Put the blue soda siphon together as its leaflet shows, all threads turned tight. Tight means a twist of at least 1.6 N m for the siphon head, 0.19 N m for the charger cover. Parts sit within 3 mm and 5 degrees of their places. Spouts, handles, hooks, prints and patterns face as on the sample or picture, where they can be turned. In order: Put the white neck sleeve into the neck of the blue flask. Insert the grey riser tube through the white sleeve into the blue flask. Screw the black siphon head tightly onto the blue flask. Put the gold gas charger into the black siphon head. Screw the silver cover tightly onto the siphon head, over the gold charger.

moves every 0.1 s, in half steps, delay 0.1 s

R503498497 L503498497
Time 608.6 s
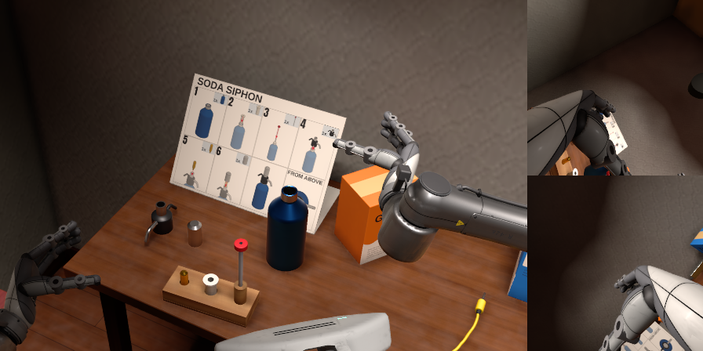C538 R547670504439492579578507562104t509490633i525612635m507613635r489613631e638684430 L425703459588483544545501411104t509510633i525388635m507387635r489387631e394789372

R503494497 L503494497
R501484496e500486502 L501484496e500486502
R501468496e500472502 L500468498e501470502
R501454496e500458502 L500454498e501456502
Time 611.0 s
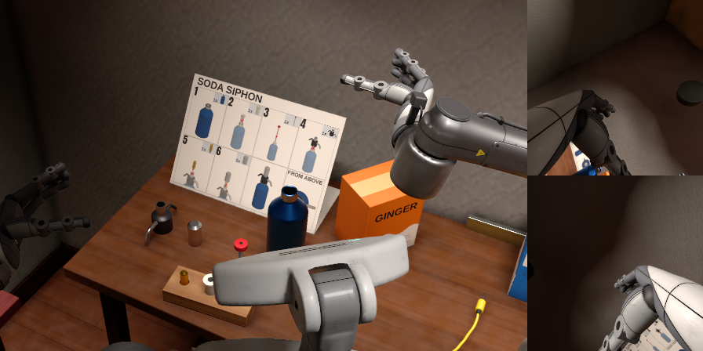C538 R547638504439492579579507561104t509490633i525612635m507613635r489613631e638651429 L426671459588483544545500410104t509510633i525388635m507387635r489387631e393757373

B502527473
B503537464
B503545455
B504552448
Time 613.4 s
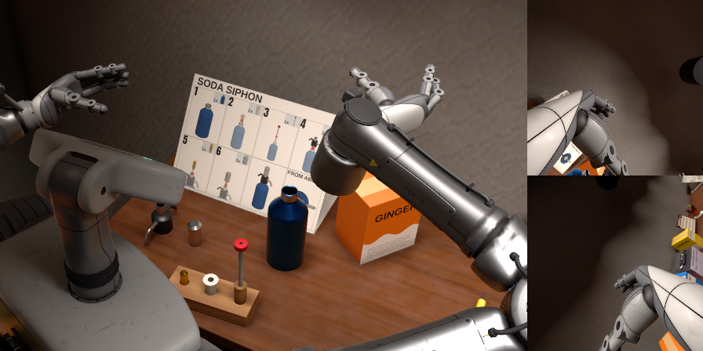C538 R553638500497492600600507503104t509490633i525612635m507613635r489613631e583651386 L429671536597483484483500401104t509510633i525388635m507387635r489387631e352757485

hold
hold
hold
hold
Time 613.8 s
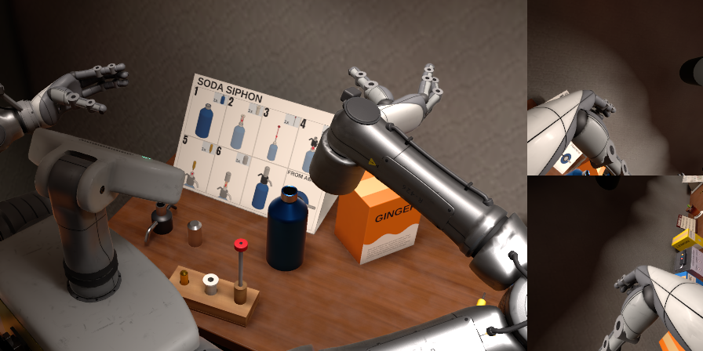C538 R553638500497492600600507503104t509490633i525612635m507613635r489613631e583651386 L429671536597483484483500401104t509510633i525388635m507387635r489387631e352757485

Lm500501500
Li497500500m499516499r500509501
Li494500500m498543486r499540495
Li493500500m500557462r500565467
Li495500500m501543450r500553446
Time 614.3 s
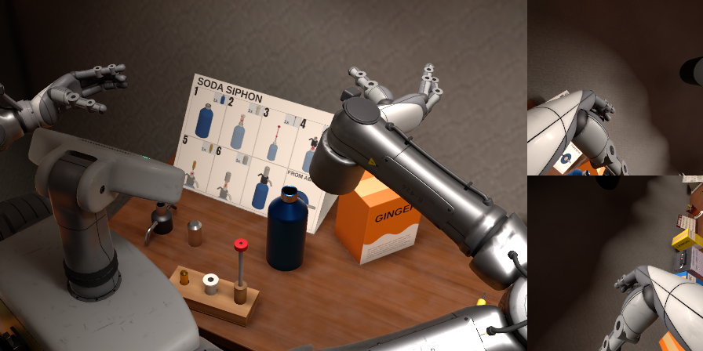C538 R553638500497492600600507503104t509490633i525612635m507613635r489613631e583651386 L429671536597483484483500401089t509510633i520388635m505422626r488418629e352757485

Lm502519463r502524454
Lm501504484r501504477
Lm500501495r501501493
Lr500499495
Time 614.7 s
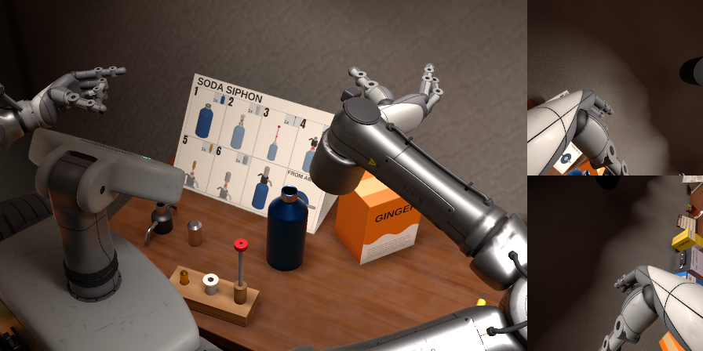C538 R553638500497492600600507503104t509490633i525612635m507613635r489613631e583651386 L429671536597483484483500401073t509510633i517388634m507453581r489457576e352757485

Rt500499500i500502500
Rt499493498i500510496m500505498r500502499
Rt498483492i500520488m500514492r500510494
Rt497476485i500524482m500522484r500516490
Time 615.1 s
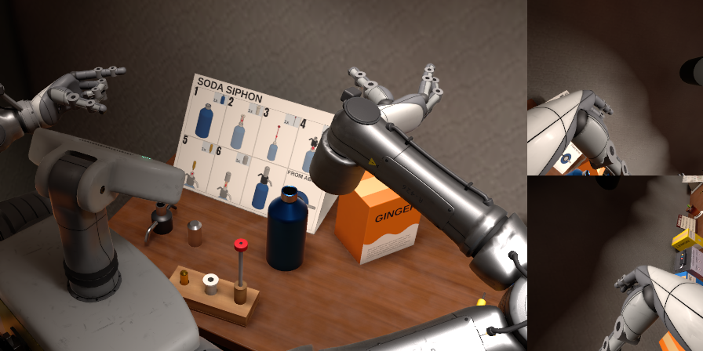C538 R553638500497492600600507503104t508485631i525619632m507616634r489615631e583651386 L429671536597483484483500401073t509510633i517388634m506453580r489456572e352757485

Rt498480486i500518484m500520483r500523483
Rt499488490i500511488r500520483
Ri500505494m500509492
Rt500498498
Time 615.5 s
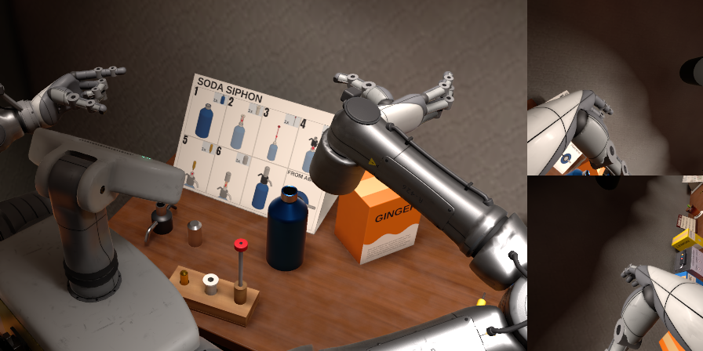C538 R553638500497492600600507503104t506463617i525640615m507638617r489638614e583651386 L429671536597483484483500401073t509510633i517388634m506453580r489456572e352757485

hold
R499496498t500501500i500497502m500497503r500497503 L502502495t501496501i500507501
R494490502499494503500t500504502i500495505m500495505r500495505 L509512492t501492501i499510501
R492482508496488506500t500504503m500495505r500495505 L519528490502502504500t502490501i500511501
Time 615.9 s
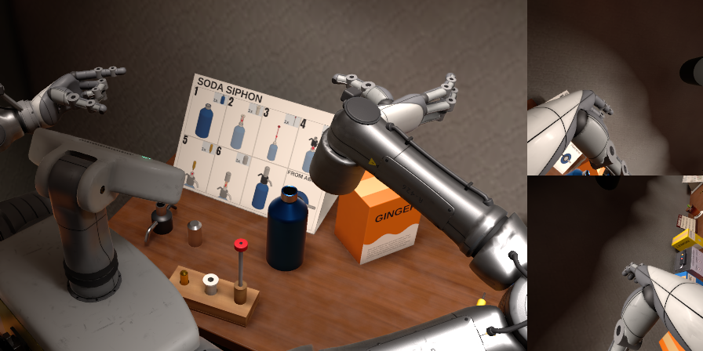C538 R553637500497492600600507504104t506462615i525640613m507641614r489641611e583651386 L429672536597483484483500401068t509507634i517393635m506453580r489456572e353758484

R489476511495482509500t500501501i500499502m500499501 L532546484502508510500t502490500i500510500
R488476514494478511500t499506504i500498501m500497501 L544562481503514516500t502491500i500510500
R490480513489472511500t500501500i500498501m500498501 L549574481506518524500t502491500i500510500
R494488511487468510500t499504502i500497502 L550582481508522529500t502491500i500504500
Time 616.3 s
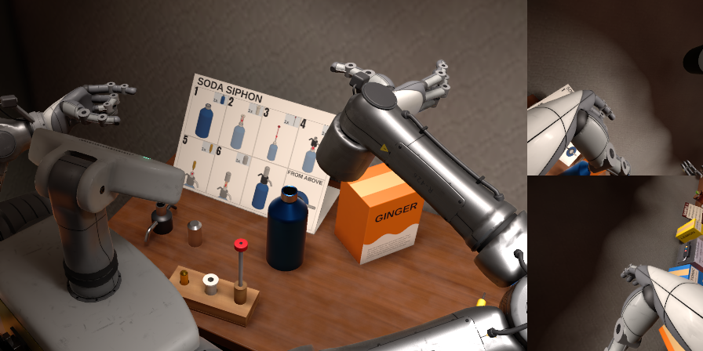C538 R550634504484496599598514516104t506467619i525637617m507637618r489637614e583650384 L436683533597490477477500403048t511494634i516407635m506453580r489456572e356762480

R498498505487466510500t500498499i500500501m500500501 L550584481511524530500t501497500i500503500
R500510500485464511500t500498499 L549586481511524530500t501498500
R507524495484464509500 L548588484513524529500t500497500i500505500
R511536489484464504500 L545588483513524529500t500502500i499500500
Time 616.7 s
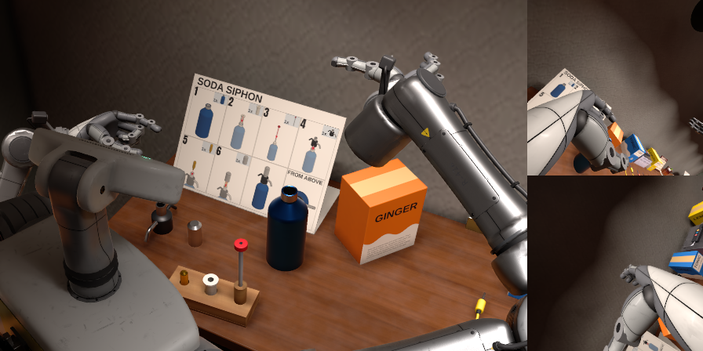C538 R548635506461504592590524537104t506466618i525636618m507636619r489637614e584653378 L447701529591512461461501408040t512488634i516411636m506453580r489456572e358763480

R515552485484464503500 L543588484514524529500t500500499i500499500
R518568481484464503500 L541590485517522530500t500499500
R518584481486466502500 L541590485517522530500
R517596484487466499500 L541592485518522527500
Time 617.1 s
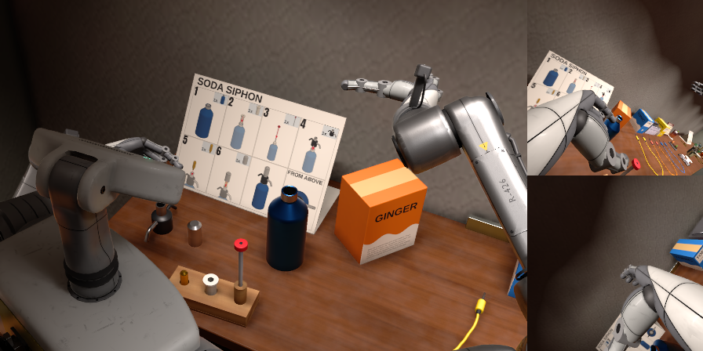C538 R550647503440513579578532554104t506465618i525636618m507636619r489637614e587663372 L455721526579534449446501416039t512487634i516411636m506453580r489456572e359763482

R512604488488468497500 L539592485520524526500
R507608495490472496500 L538592486519524524500e518502521
R500610500493478494500 L538592486521524524500e519502520
R493610505495482493500 L537592484520522522500e518504516
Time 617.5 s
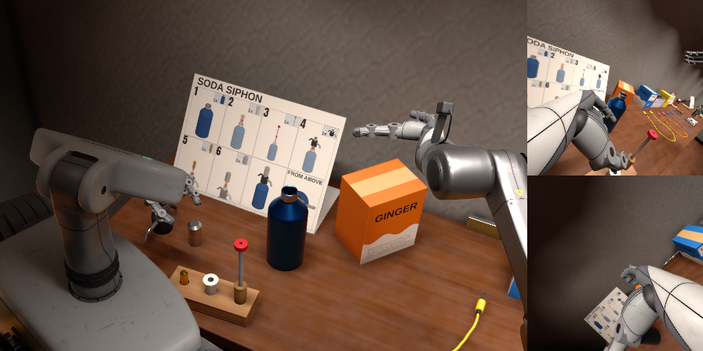C538 R552668501426520564566535566104t506465618i525636618m507636619r489637614e588680371 L463742523562553443432500427038t512487634i516411636m506453580r489456572e362763485

R489608511499488492500 L533588481521518519500e515506511
R484606518502494490500 L528580479517514514500e515510500
R477604523507500491500 L520562481510510509500e513510490
R474600526509504492500 L511540485504504505500e510508487
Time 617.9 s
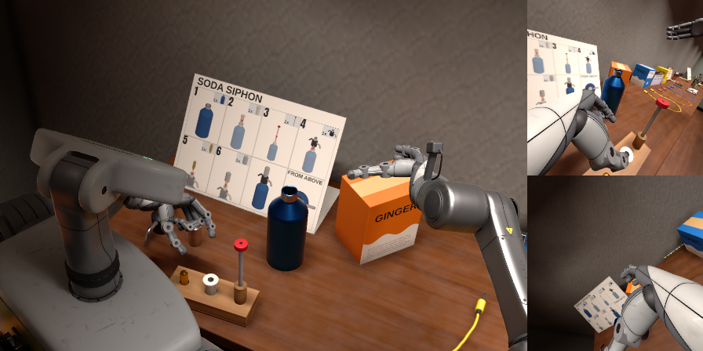C538 R550688503422525558563532571104t506465618i525636618m507636619r489637614e588691373 L469758520549566443424500435038t512487634i516411636m506453580r489456572e364764485

R473600529509506492500 L504518490
R471600530509508492500
R472600531511508489500
R470600532511508489500
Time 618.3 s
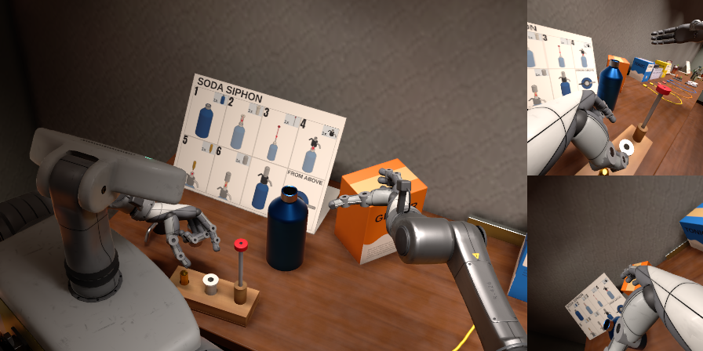C538 R545712510426525563568522570104t506465618i525636618m507636619r489637614e585704378 L470764518546568443423500436038t512487634i516411636m506453580r489456572e365765483

R470600532511510489500
R470600532511510491500
R472600531509510490500 L499498498
R474600531509508490500
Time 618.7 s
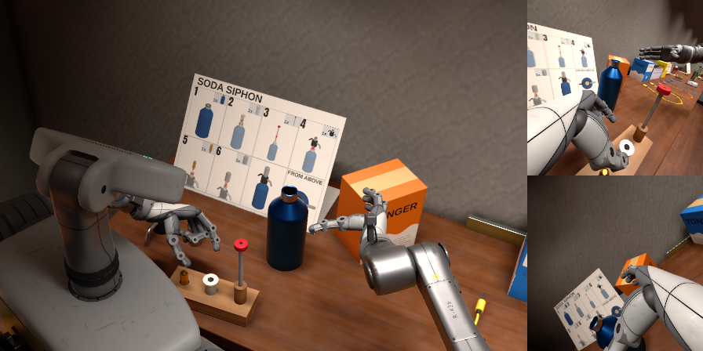C538 R539733518432525569573511568104t506465618i525636618m507636619r489637614e577725384 L470764518546568443423500436038t512487634i516411636m506453580r489456572e365765483

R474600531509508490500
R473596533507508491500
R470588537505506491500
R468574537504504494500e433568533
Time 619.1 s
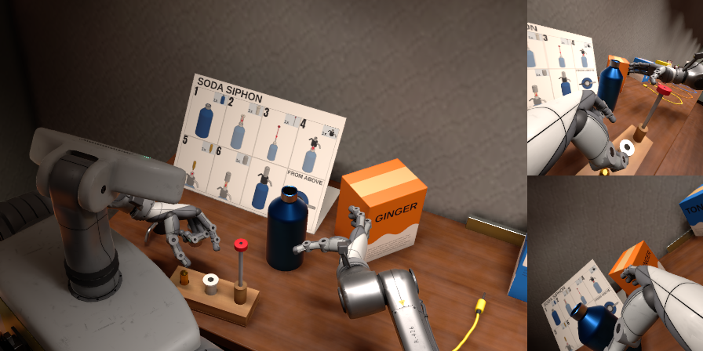C538 R534751524436525573576503565104t506465618i525636618m507636619r489637614e568739387 L470764518546568444423500436038t512487634i516411636m506453580r489456572e365765483

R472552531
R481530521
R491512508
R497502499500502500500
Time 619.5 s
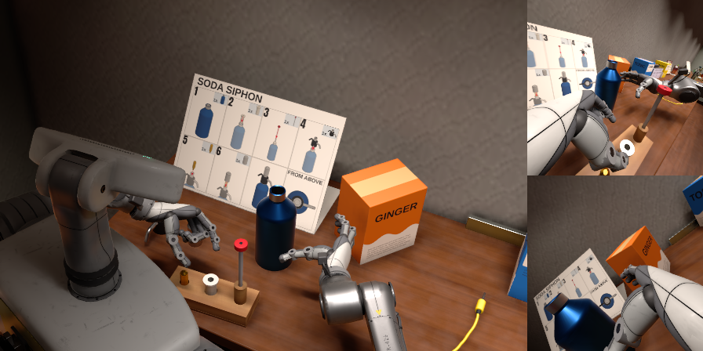C538 R528763532438526574577500564104t506465618i525636618m507636619r489637614e557749393 L470764518546568443423500436038t512487634i516411636m506453580r489456572e365765483

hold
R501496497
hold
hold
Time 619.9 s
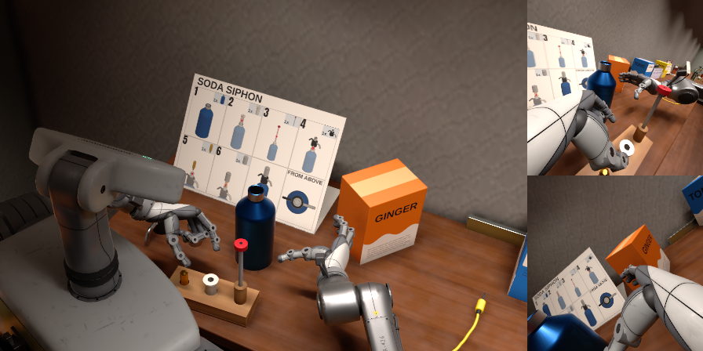C538 R528763532438526574577500564104t506465618i525636618m507636619r489637614e556750393 L470764518546568443423500436038t512487634i516411636m506453580r489456572e365765483

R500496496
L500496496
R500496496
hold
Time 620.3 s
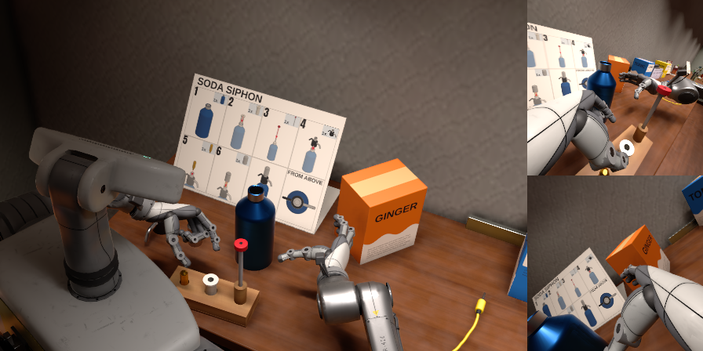C538 R529763531438526574577500564104t506465618i525636618m507636619r489637614e557750393 L470764518546568443423500436038t512487634i516411636m506453580r489456572e365765483

hold
R495494504500496500500 L497484499503500503500
R489490511500490500500 L497472499509500505500
R487488516500482500500 L501472497515500509500
R486488519500474500500 L504484494517500514500
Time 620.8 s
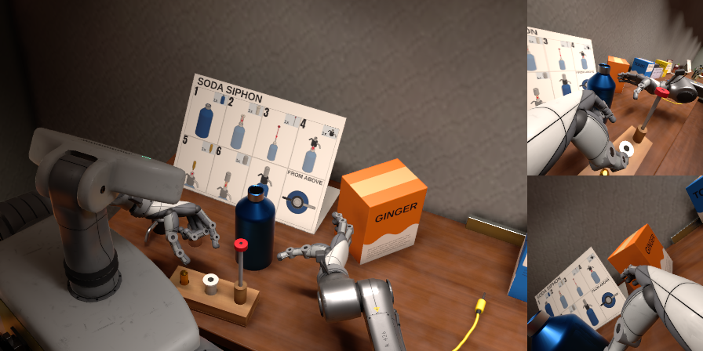C538 R527762533436526573575500566104t506465618i525636618m507636619r489637614e559747395 L470761518545570445423500436038t512487634i516411636m506453580r489456572e364764485

R487490521500468500500 L507502491516500513500
R489492520500466500500 L508516488513500510500
R488494518499464498500 L504516490
R486494517499462498500
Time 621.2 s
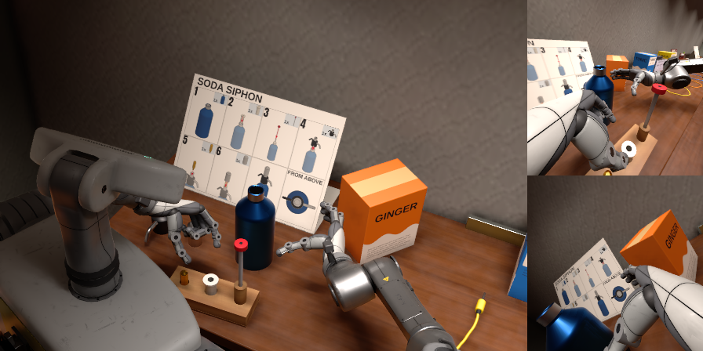C538 R524761537421525556558500582104t506465618i525636618m507636619r489637614e571711417 L471762517539580454423500436038t512487634i516411636m506453580r489456572e363762489

R483498516499460498500
R480502515499462498500
R479506511499464498500
R478508509499468498500
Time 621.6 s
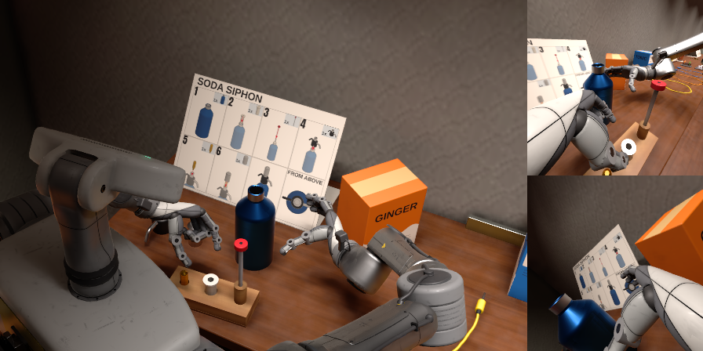C538 R520761540409525533534499594104t506465618i525636618m507636619r489637614e562698434 L471763517539580454423500436038t512487634i516411636m506453580r489456572e363762489

R479510507499476498500
R482510503499484498500e457508538
R489504500
R495498498
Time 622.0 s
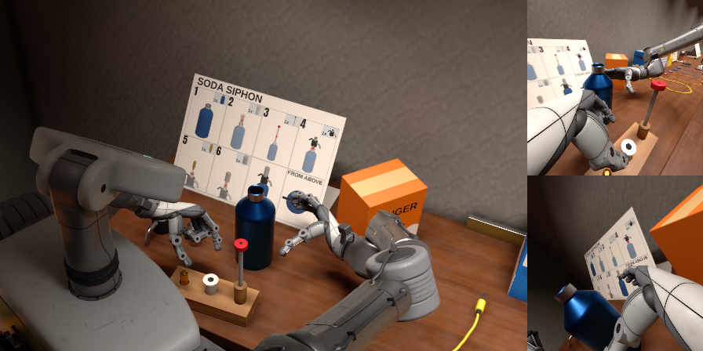C538 R516763542405526518518500598104t506465618i525636618m507636619r489637614e555699442 L471763517539580454423500436038t512487634i516411636m506453580r489456572e363762489

hold
hold
hold
hold
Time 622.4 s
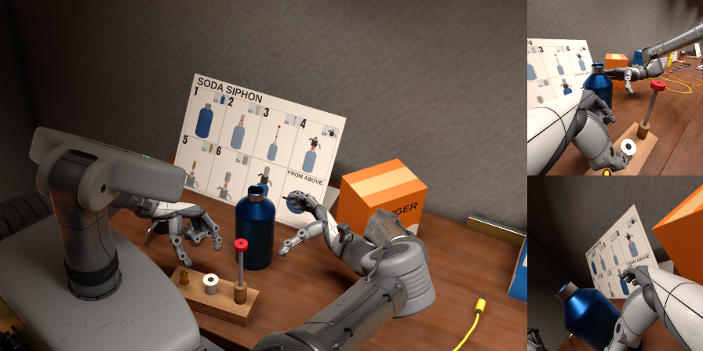C538 R516763542405526518518500598104t506465618i525636618m507636619r489637614e555699442 L471763517539580454423500436038t512487634i516411636m506453580r489456572e363762489

R498498496
R498498494
hold
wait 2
R473500503t500503502i500496503m500496503r500496503 L508520488t500499500i500503500
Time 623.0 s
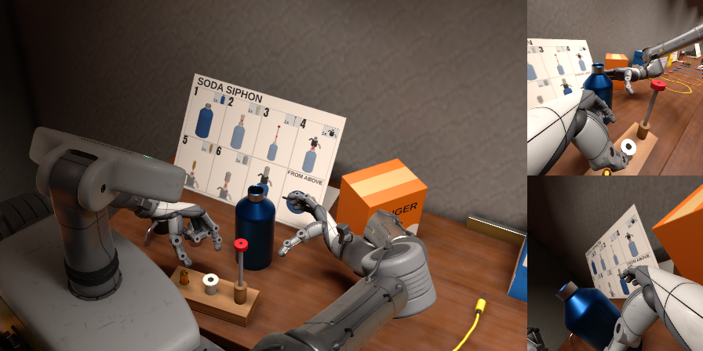C538 R515763541405526518519500598104t506465618i525636618m507636619r489637614e555699442 L471763517539580454423500436038t512487634i516411636m506453580r489456572e363762489

R447502507t500504505i500494505m500495504r500495504 L517542478t501497500i500505500e515520474
R426504510501498502500t500504505m500495504r500495504 L519552474i500505500
R424504511t500505504i500495504m500495504r500496504 L516546476i500505500e504508483
R432504509t501505503i500495504m500495504r500496504 L512534482501500502500t500498500i500505500e493496499
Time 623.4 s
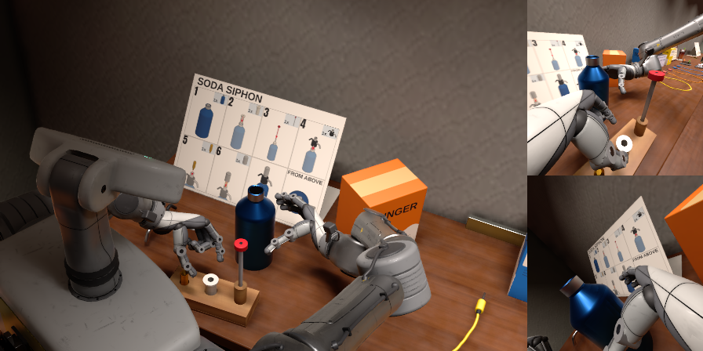C538 R505764543405526517518500598104t506470623i525631623m507631623r489632619e551700444 L474771513538580454423500436033t513484634i516416636m506453580r489456572e365765484

R449502507i500495504m500495504r500495504 L508522488i500505500e491490508
R468500503i500495504m500495504r500494504 L504510494t501497500i500505500e496494506
R482500499i500494504m500495504r500494504 Lt501496500i500505500e500498504
Rt500496498i500494504m500495504r500495503 Lt501496500i500506500
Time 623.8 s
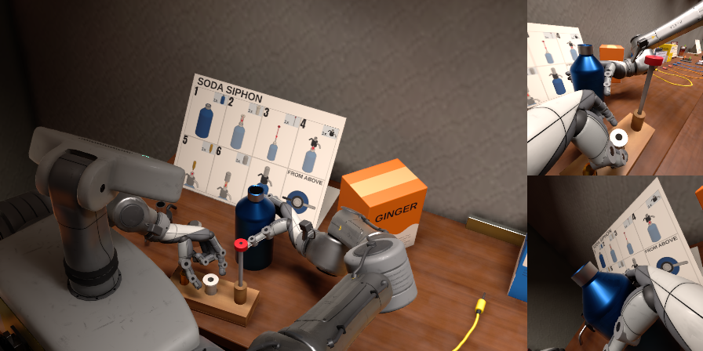C538 R495765545405526517518500598104t507475626i525624628m507624629r489625624e549701446 L476775512538580454423500437027t513482634i517422636m506454580r489456572e363764485

R497498497t499494497i500493504m500495503r500495503 Lt501496500i500506500
Ri500494503m500494503r500495503 Lt501495500i500506500
Ri500493503m500494503r500496503 Lt501495500i500506500
Ri500499501m500495503r500496503 Lt501495500i500506500
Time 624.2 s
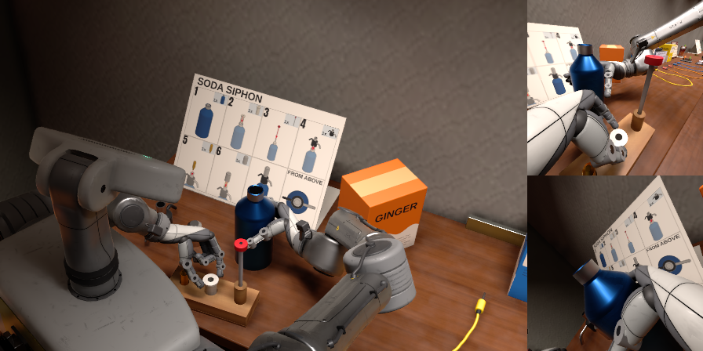C538 R495765545405526517518500598104t506469624i525616633m507617633r489619628e548701446 L476775512538580454423500436018t514476634i517429636m506454580r489456572e363764485

Ri500501500m500495502r500495503 Lt500498500i500503499
Rm500495501r500494502 Lt500493499i500507498m500499499r500500498
Rm500495500r500494501 Lt501488497i501512496m500500497r500500497
Rm500496500r500495500 L500496496t501486497i502513496m500500496r500500497
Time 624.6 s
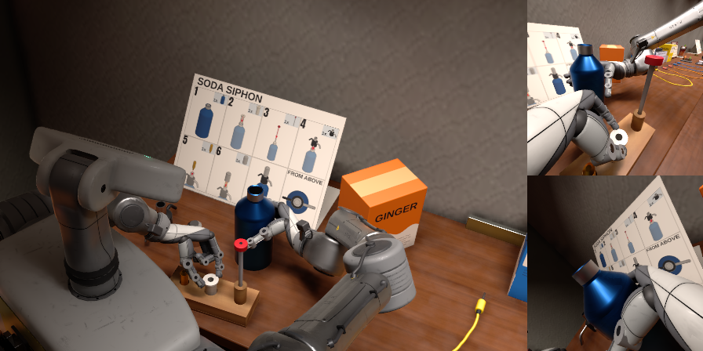C538 R495765545405526517518500598104t506469623i525617633m506610636r489612632e549701446 L476775512538580454423500436017t514475634i516431636m506453579r489456570e363764485

Rm500495500r500496500 L500488496t501485497i502514496r500500497
Rm500495500r500496500 L499474498t501486497m500500497r500500497
Rm500495500r500496500 L499456498t501486497m500500497r500500497
Rm500495500r500496500 L501442497t500491498i501509498m500500497r500499497
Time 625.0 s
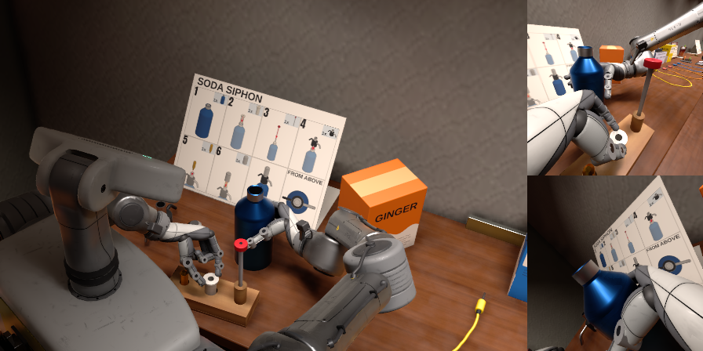C538 R495765545405526517518500598104t506469623i525617633m506604635r489606632e548701446 L476772512538580454423500436007t515469633i517438634m507453575r489456566e363763487

Rm500495500r500496500 L503428501t500491498m500500497r500499497e518488547
Rm500495500r500496500 L505414507t500491498m500500497r500499497e526484561
Rm500495500r500496500 L514404518t500491498m500500497r500499497e540478579
Rm500495500r500495500 L524402531t500491498i501508497m500499497
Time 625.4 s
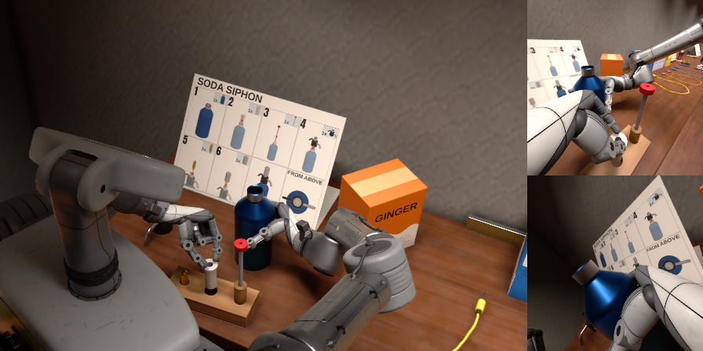C538 R495765545405526517518500598104t506469623i525617633m506598635r489601631e549701446 L476757513538580454423500436007t515469634i517439635m507453571r489455562e368759499

Rm500495500r500495500 L532402541t500490498r500499498
Rt500501500i500498501m501500500r500501500 L535406546t500491497m500499498
Rt500505503i500495502m500499500 L536406550499500498500t500490497e567454587
Rt500510505i500493502 L538410549t500491497e570454577
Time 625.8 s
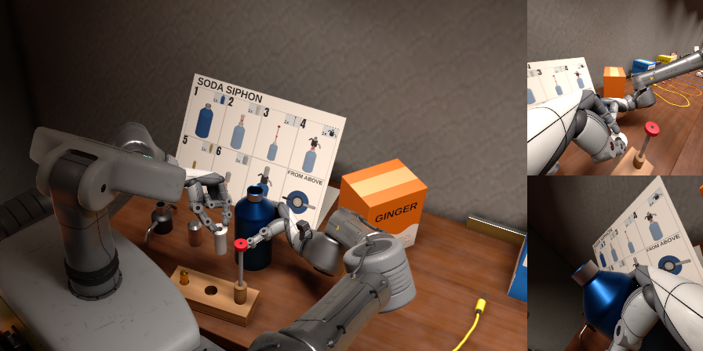C538 R495765545405526517518500598104t506469623i525616633m507595635r489598631e549701446 L483737522538580454423500436007t515469634i517439635m507452568r489454560e379750519

Rt499506503i500495501 L542416554t500491498e570450572
Rt499503501m500498500r500499500 L545420559t500491498e568446567
Rt499503501i500499501m500495500 L546430563t500491498e566448557
Rt498503501 L544442562t500490498e558454545
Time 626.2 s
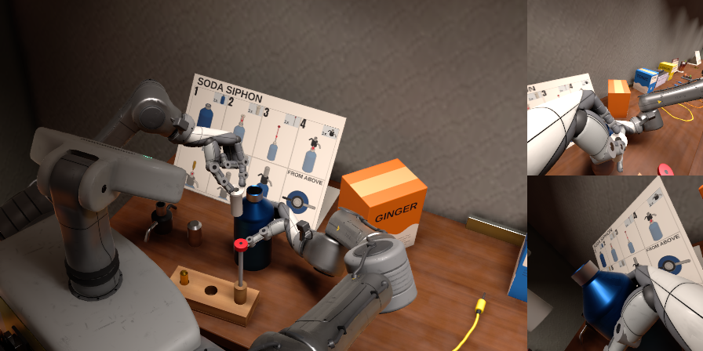C538 R495765545405526517518500598104t507475626i525611635m506595636r489599631e549701446 L491723533538580453423500437007t515469634i517439635m507451567r489454560e390742530

Rt498502500i500498501 L537462552t500490498e546468531
Rt498502500i500496501m500498499 L529484538t500491497
Rt498504501i500496501m500497499r500499500 L518506521t500491497
Rt498506502i500496501m500496499 L508520508t500491497
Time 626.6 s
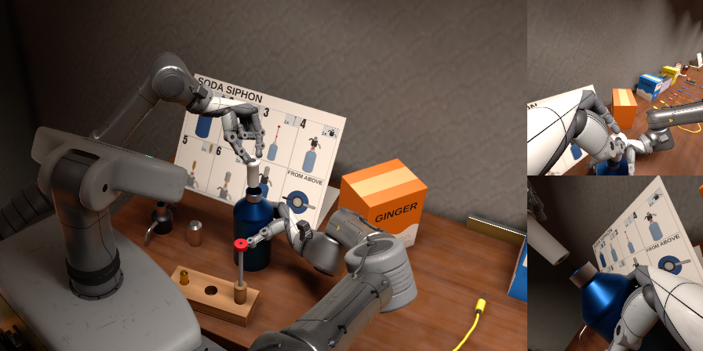C538 R495765545405525517518500598104t507477627i525609636m507592635r489598631e549701446 L499715545538580453423500437007t515469634i517439635m507451567r489454560e400735537

Rt497506502i500497501m500495500 L502516499t500491498
Rt497508502i500495501m500490500r500499500 Lt500490498
Rt497509501i500492500m500490499r500498500 Lt500490498
Rt496507501 Lt500491498
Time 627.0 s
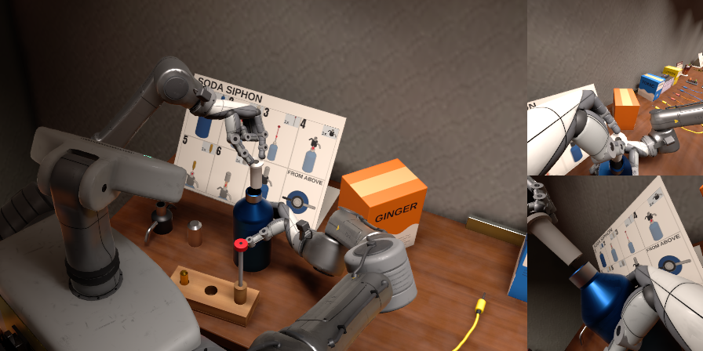C538 R495765545405526517518500598096t508484630i525604637m507590636r489597631e549701446 L500717546538580453423500437007t515469634i517439635m507451567r489454560e399736536

Rt495504500i500496500m500491499 Lt500491497
Rt495503500i500498500r500498500 Lt500491497
Rt494506500i500495500m500488498 Lt500491497
R499496498t494507501i500495500r500497500 Lt500490498
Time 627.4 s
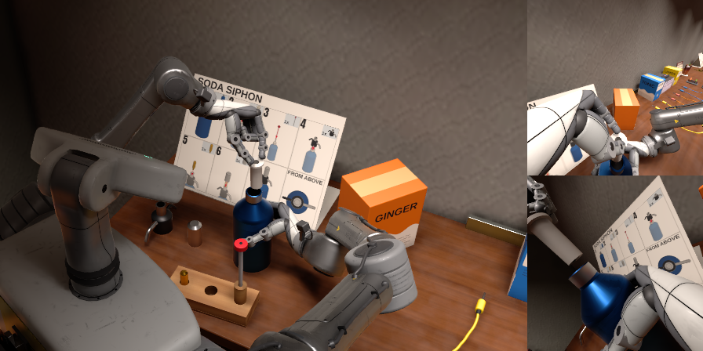C538 R495765545405525517518500598088t509489630i524597637m507589636r489595631e549701446 L500717546538580454423500436007t515469634i517439635m507451567r489454560e399736536

Rt493508501i500495500m500487498r500497500 Lt500490498
Rt493509501i500495500m500485497r500497500 Lt500490498
R498494496t492510501i500494500m499483497r500497500 Lt500491497
R498490496t491510500i500494500m499483496 Lt500491497
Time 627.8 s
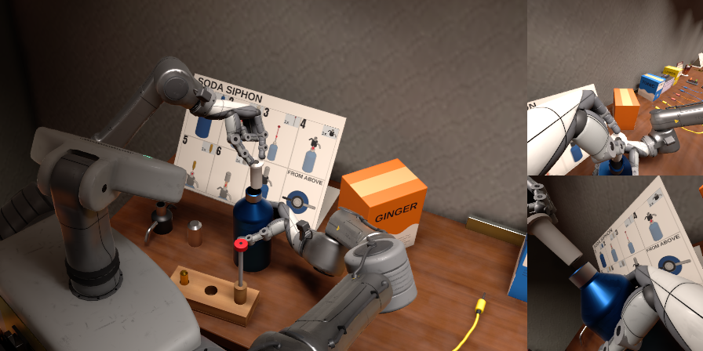C538 R495765545405525517518500598081t510494632i525593637m507589637r489593631e549701446 L500717546538580454423500436007t515469634i517439635m507451567r489454560e399736536

R498486496t491511500i500493500m500482496 Lt500491497
R500482496t491512500i500492500 Lt500490498
R500484496t490512500i500492500m500481495 Lt500490498
Rt490514499i500491500m499480495 L500498496t500490498
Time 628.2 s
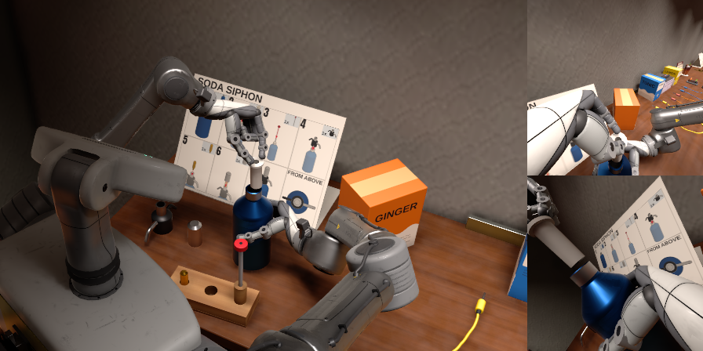C538 R495764546405525517518500598080t510495633i524594636m507590637r489594632e550700446 L500718546538580453423500436007t515469634i517439635m507451567r489454560e399736536

R500492496t490515499i500490500 Lt500491497
R500494496499500498500t490515499m500479495 Lt500491497
Rt489516500i500489501m500478495r500495500 Lt500491497
Rt489517500i500488501 Lt500490498
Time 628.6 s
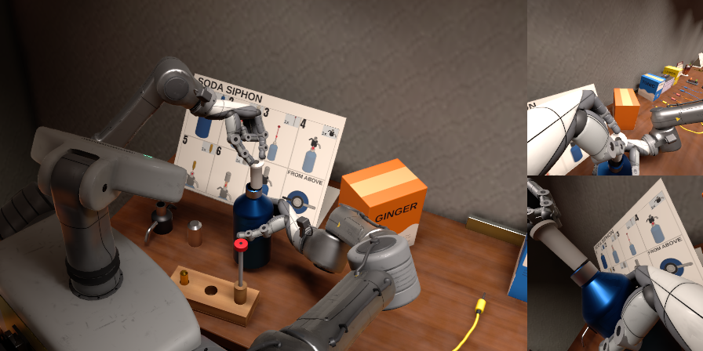C538 R495763545405526517518500598078t510498633i525594636m507591637r489595632e550699446 L500718546538580454423500436007t515469634i517439635m507451567r489454560e399736536

Rt489518499i500487500 L498498496499500503500t500490498
Rt489520499i500485500m499477494 L497500497496500506500t500490498
Rt489521499 L497500497497500508500t500491497
Rt490522499i499485500m499476494 L497496497t500491497
